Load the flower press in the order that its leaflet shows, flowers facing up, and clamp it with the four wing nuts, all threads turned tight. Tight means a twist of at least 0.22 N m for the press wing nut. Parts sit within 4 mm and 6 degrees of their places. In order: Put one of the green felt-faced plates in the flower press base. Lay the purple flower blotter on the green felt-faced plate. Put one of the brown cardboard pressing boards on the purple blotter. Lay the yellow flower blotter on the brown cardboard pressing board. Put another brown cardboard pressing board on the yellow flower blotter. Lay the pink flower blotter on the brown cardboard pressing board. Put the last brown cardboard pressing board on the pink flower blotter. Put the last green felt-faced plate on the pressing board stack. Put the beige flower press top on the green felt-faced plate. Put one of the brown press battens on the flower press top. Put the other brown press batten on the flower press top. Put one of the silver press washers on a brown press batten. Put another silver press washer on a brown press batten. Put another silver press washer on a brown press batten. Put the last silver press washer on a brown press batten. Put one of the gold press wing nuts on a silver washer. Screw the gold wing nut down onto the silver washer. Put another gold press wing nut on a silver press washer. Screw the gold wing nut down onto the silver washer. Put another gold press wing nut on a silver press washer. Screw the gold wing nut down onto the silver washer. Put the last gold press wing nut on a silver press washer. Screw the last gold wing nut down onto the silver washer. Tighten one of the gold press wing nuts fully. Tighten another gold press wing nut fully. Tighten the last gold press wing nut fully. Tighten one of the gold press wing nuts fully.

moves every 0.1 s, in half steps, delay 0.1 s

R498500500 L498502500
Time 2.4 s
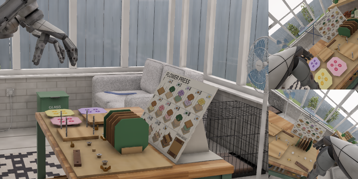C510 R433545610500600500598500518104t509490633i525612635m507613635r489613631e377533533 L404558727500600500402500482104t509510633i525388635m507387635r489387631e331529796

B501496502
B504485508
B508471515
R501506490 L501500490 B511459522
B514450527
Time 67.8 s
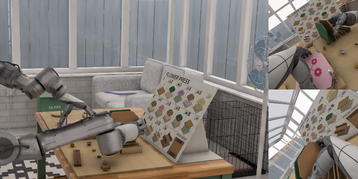C510 R490607644466505594594500534104t507472624i525627627m506625628r488625625e399604561 L445619665505600493406502465104t507524628i525376627m506377629r489375624e356579730

Rm500495503r500499500 Lt500503495i500497498m500497498r500496497
Rt500502502i500494503m500499500r500498501 Lt499509491i500491493m500491493r500492494
Rt500508506i500492505m500499500 Lt499511491i500489491m500490491r500492493
Rt499508505i500491505r500498501 Lt498517488m500491492r500493494
Rt499505502i499491504m500498500r500497501 L498502502t498519487m500495496
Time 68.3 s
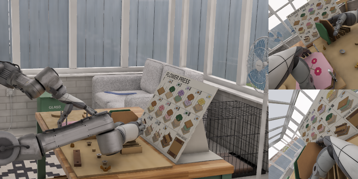C510 R491607644467505594594500533104t507473626i525624629m506620631r489622627e399604561 L445619666505600493406502465104t508519627i525366620m506367621r489366617e356579730

Rt499503501r500497501
Rt498502501r500497501 Lt498521487m500499500
Rt498501500 Lt499515488
Rt498502501 Lt500506494
Rt498502501 Lt500502499
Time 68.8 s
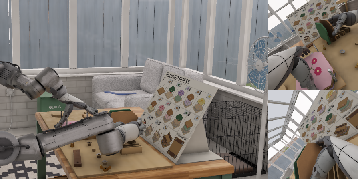C510 R491607644467505594594500533104t507474626i525623629m506619631r489621627e399604561 L445619666505600493406502465104t506534618i525364618m506364618r489364615e356579730

Rt498502501 Lt500501500
Rt498502501
Rt498502501
Rt498502500
Rt498500499i499493503r500498501
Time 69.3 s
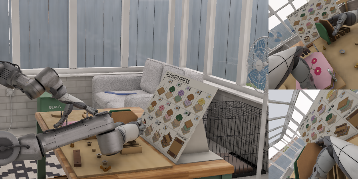C510 R491607643466505594594500534104t507475627i525624629m506620631r489622627e399603561 L445619665505600493406502465104t506535618i525364618m506364618r489364615e356579730

Rt498498498m501500500
Rt498500500i500492503m501499501r500497501
Rt498502501
Rt498503501m500499500
Rt498503501
Rt498502501 L496500500
Rt498502500i499493502
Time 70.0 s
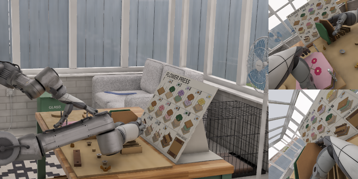C510 R491607644467505594594500533104t507474626i526622630m507619631r489621627e399604561 L445619665505600493406502465104t506535618i525364618m506364618r489364615e356579730

Rt498502500
Rt498501500
Rt498502500
R494500500502500502500t498502501i499495502 L498490502
R494498498506500504500t498502501 L498468502e539476478
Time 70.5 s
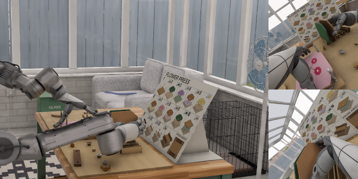C510 R491607644467505594594499533104t507474626i526621630m507619631r489620627e399604562 L445618665505600493406502465104t506535618i525364618m506364618r489364615e356579730

R496494498506500504500t498502500 L498440502
R496488500t498503501i499494503 L496416502
R496474500t498503501 L505412516498500502500
R496460500498500500500t498503501 L520428541496500506500
R496456502488500497500t498503501 L533454566497500510500e536444494
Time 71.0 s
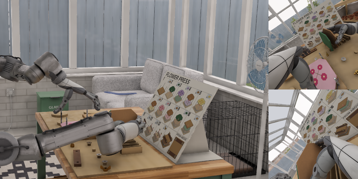C510 R490602643467501594594500533104t507473626i525621630m507618631r489620627e399604561 L446600667504600492406501465104t506535618i525364618m506364618r489364615e360568734

R498462502476500491500t498503501 L544480586495500512500
R496472502467500488500t498503501 L551496596495500512500
R496478502463500488500t498503501 L551504598495500512500
R496480502463500488500t498503502i499495502 L549512594495500510500
R496480504465500488500t498503501 L547520592495500510500
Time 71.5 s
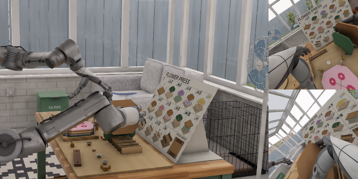C510 R491595643468528591594500533104t507474626i525621630m507618631r489620627e404598554 L459596690492599487407488466104t506535618i525364618m506364618r489363615e361559738

R496482504465500486500t498503501 L544532588494500508500
R496482504463500486500t498503501 L544540584496498506500
R494482506463500488500t498503502 L542546580498498506500
R494484506463500488500t498503501r500498501 L538548576498500506500
R492484508463500488500t497502501i500494502 L533544566498500506500
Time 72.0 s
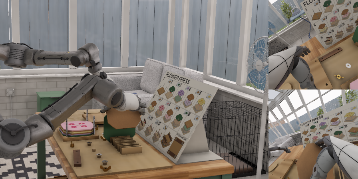C510 R491591643474559576595500532104t507475627i525622630m507619631r488620627e410590552 L472605712482597482409477467104t506535618i525364618m506364618r489363615e367556732

R490484508463500486500t497501500m500499501 L527536555500498504500
R489484511465498486500t497501500r500497501 L516524535
R485486513465498488500t497501500m500498501 L505512516502500500500
R479486517463500488500t497503501m500499500r500497501 L498504504
R471488523463500488500t497503501
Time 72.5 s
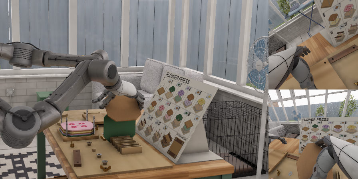C510 R489588644483583552595500532104t507473626i525621630m507618632r488620628e417582556 L477611722479596481409473467104t506535618i525364618m506364618r489363615e373555725

R452494534465500488500t497503501i500495502
R428502548469498490500t497503501
R415506556474498491500t497503501
R409508559476500493500t497503501
R407508559476500493500t497503501e501498526
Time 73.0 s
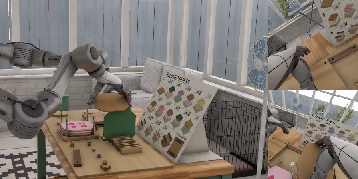C510 R473588654492596527595499532104t507473626i525621630m507618631r488619628e418580566 L477611722479596481409474467104t506535618i525364618m506364618r489363615e373555725

R407508561474498491500t497503501
R407510561474498491500t497503501
R407512561476500493500t497503501
R420526550480500495500t497503501
R444550535486498499500t497503501
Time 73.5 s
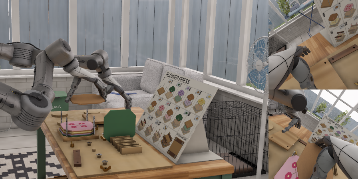C510 R450590668500600505595498532104t507473626i525621630m507618631r488619628e416578584 L477611722479596481409474467104t506535618i525364618m506364618r489363615e373555725

R467560522492498500500t497503501i499496502
R485558511t497503501
R490544504t497503501e496522460
Rt497503501e504510462
R496504502t497503501r501498501
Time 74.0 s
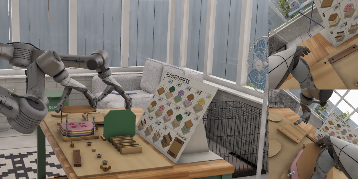C510 R443603672501600499595499532104t507473626i525622630m507618631r488619628e413583585 L477611722479596481409474467104t506535618i525364618m506364618r489363615e373555725

Rt497503501
Rt497503501
Rt497503501r500497501
Rt497503501
R500502502t497503501
Rt497503501m500499501
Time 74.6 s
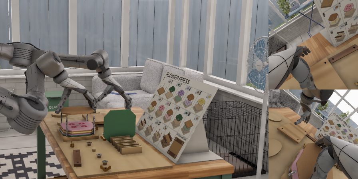C510 R443603672501600499595499532104t507473626i525622630m507618631r489619628e413583585 L477611722479596481409474467104t506535618i525364618m506364618r489363615e373555725

Rt497503501
Rt497503500
Rt497503501m500499500
R498504504t496503501
R498512504504500502500t496503501i500496501
R500522502506498502500t496503501
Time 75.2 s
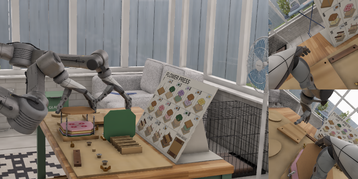C510 R444604672501600500595499533104t507473626i525621630m507618632r489619628e413584585 L477611722479596481409474467104t506535618i525364618m506364618r489363615e373555725

R500532500504498502500t496503501
R498540500t496503500
R498546502t496503500
R498548502t496502500
R498540502t496503501
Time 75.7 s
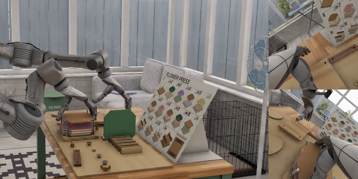C510 R444613672499600502594500533104t507473625i525621630m507618632r489619628e410589582 L477611722479596481409474467104t506535618i525364618m506364618r489363615e373555725

R496528502t497505502i500494503m500498501
R496518502t497506502m500498501r500497501
Rt497505502m500497501
Rt497504501i500494502
Rt497504501
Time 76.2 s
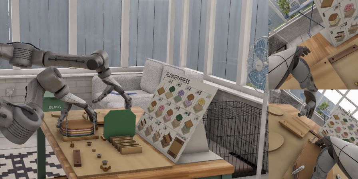C510 R444618672500600503594499533104t507474626i526621631m507619632r489619628e409590581 L477611722479596481409474467104t506535618i525364618m506364618r489363615e373555725

Rt497503501i500496502m500497501r500498501
Rt499501501i500499501m500499500r500499500
Rt500499500i500501500m500501500r500500499
Rm500502499r500501499
Rt500498499i500500499m500502499
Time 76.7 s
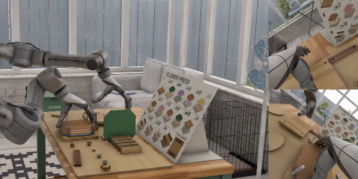C510 R444618672499600503594500533104t507473626i526623630m507619632r489620627e409590581 L477611722479596481409474467104t506535618i525364618m506364618r489363615e373555725

Rt500499499i500500499r500501500
Rt500498497i500502498m500503498r500503498
Rt500494493i499507494m500509494r500509494
Rt499490492i499512490m500513490r500512490
Rt498484488i499511490r500508493
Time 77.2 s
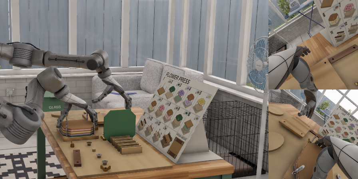C510 R444618672499600502594500533104t507478626i525628626m507626627r489627623e409590581 L477611722479596481409474467104t506535618i525364618m506364618r489363615e373555725

Rm500507493r500507493
Rt500497496i500502498r500505496
Rt500499499
Rt500501500
Rt500502501
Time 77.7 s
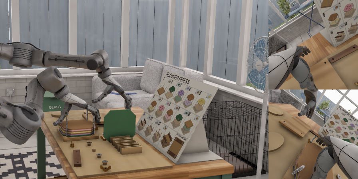C510 R444618672499600503594500533104t506462615i525636618m507636618r489637615e409590581 L477611722479596481409474467104t506535618i525364618m506364618r489363615e373555725

hold
Rt500502501
Rt500502501
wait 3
R498480502
R498454502e521482473
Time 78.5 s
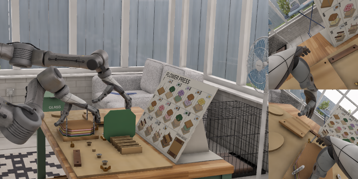C510 R444618672499600502594500533104t506466618i525636618m507636618r489637614e409590582 L477611722479596481409474467104t506535618i525364618m506364618r489363615e373555725

R498428502e529470479
R498410500e529464485
R502400500502500502500e529462485
R510400496506500502500e529464477
R527418481516500505500e525482449
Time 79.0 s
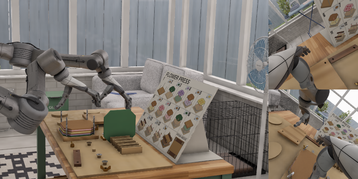C510 R444595672499600505594499533104t506466618i525636618m507636618r489637614e415579585 L477611722479596481409474467104t506535618i525364618m506364618r489363615e373555725

R544442468527500511500
R554466461533500512500
R556484461535500512500
R556492463535500512500
R556496463535500512500
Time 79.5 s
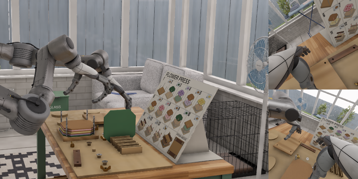C510 R457583663489595531594500534104t506466618i525636618m507636618r489637614e416583570 L477611722479596482409474467104t506535618i525364618m506364618r489363615e373555725

R554498461535500512500
R554500461535502512500
R556500461535502512500
R556500461535502512500
R552500463537500512500
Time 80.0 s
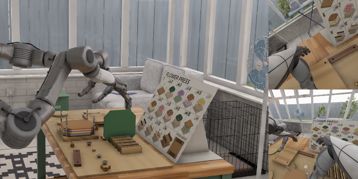C510 R473581654479578559594500534104t506466618i525636618m507636618r489637614e412589558 L477611722479596481409474467104t506535618i525364618m506364618r489363615e373555725

R550502465537500512500
R548510468535502512500
R543516472535502512500
R535528476535502512500
R529536483535502512500
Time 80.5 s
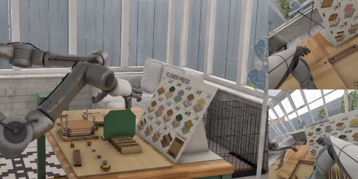C510 R486582645471552581594500534104t506466618i525636618m507636618r489637614e408594553 L477611722479596481409474467104t506535618i525364618m506364618r489363615e373555725

R519550487535502512500
R512560493535502512500
R504572498533500512500
R498578502533500512500
R496570504529502511500
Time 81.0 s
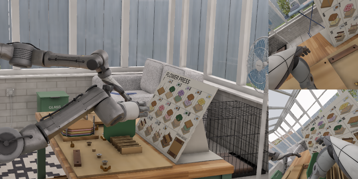C510 R491596643467520592594500534104t506466618i525636618m507636618r489637614e401602557 L477611722479596481409474467104t506535618i525364618m506364618r489363615e373555725

R494556504520502509500
R494532502510500505500
hold
hold
hold
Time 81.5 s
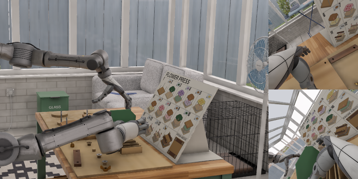C510 R490605643467505594594500533104t506466618i525636618m507636618r489637614e398604561 L477611722479596481409474467104t506535618i525364618m506364618r489363615e373555725

hold
hold
R494498502
hold
hold
hold
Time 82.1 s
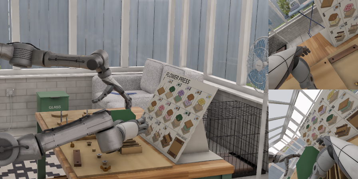C510 R490605644467505594594500533104t506466618i525636618m507636618r489637614e398604561 L477611722479596481409474467104t506535618i525364618m506364618r489363615e373555725

R493504510t500501500r500498502
R489506523t500503502i500498501
R485506529t500501501i500499501m499500501
R485506529t500501501m499500500
R487506525t499504503i500498502m500499501
R489506521t500500499i500499501m500498502
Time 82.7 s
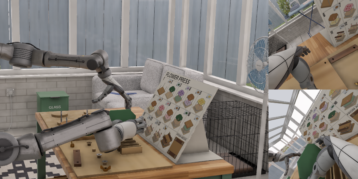C510 R488606649466505594594500534104t506468620i525635619m506636618r489635616e397605564 L477611722479596481409474467104t506535618i525364618m506364618r489363615e373555725

R491504514t500499499
hold
hold
hold
Rt500502504i500497503m500497503r500496503
Rt501508507i500493506m500493506r500493506
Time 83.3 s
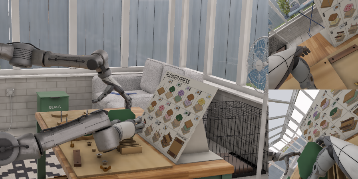C510 R487607651467505594594500533104t506468621i525634620m506634621r489634617e397605565 L477611722479596481409474467104t506535618i525364618m506364618r489363615e373555725

Rt501511507i500490508m500490508r500490508
Rt501509505i500489508m500489508r500489508
Rt500498499i500495503m500494504r500494504
Rt499496498m500499500r500498501
R494500504t499500499i500495501r500498501
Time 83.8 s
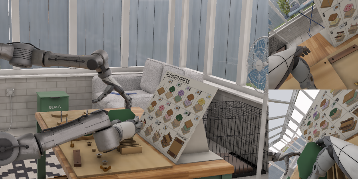C510 R488607651467505594594500533104t507474626i525625628m506623630r489624626e397605565 L477611722479596481409474467104t506535618i525364618m506364618r489363615e373555725

Rt499502500i500495502m500500499
Rt499502500m500498500
Rt499502501i499493503m500496501r500497501
Rt499504502i499493503m500496502
Rt499504502i499495503
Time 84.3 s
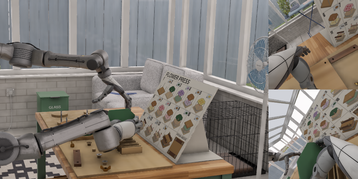C510 R488607651467505594594500533104t507476626i525622629m506620630r489622626e397605565 L477611722479596481409474467104t506535618i525364618m506364618r489363615e373555725

Rt499504502r500499500
R494500500502500500500t499504502 Lt500497501i500502502m500503503r500503503
R496498498506500502500t499504502i499494502 Lt500495505i500506505m500507506r500507506
R498494498506500504500t499505502 Lt501490508i500509508m500510508r500510508
R498486498t499505502i499495502 Lt501488507i500510508m500511508r500511508
R496474500t499505502 Lt501489505i500511508m500511508r500511508
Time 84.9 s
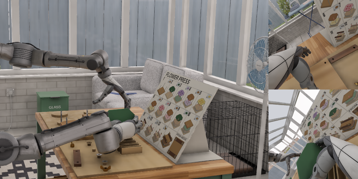C510 R488606651466501594594500534104t507475626i525622629m506620631r489622626e397605565 L477611722479596481409474467104t507528624i525371624m506372626r489372622e373555725

R496462500498500498500t499505502 Li500511507m500511507r500511507
R496456502490500497500t499505502 Li500511507m500511506r500511506
R496460504476500491500t499505502 Lt500498500i500511505m500511503r500511503
R496470506467500488500t499505502 Lt500497501i500512503m500511501r500511502
R494476506465500488500t499505502i500496501 Lt501493504i500512501m500511500r500510500
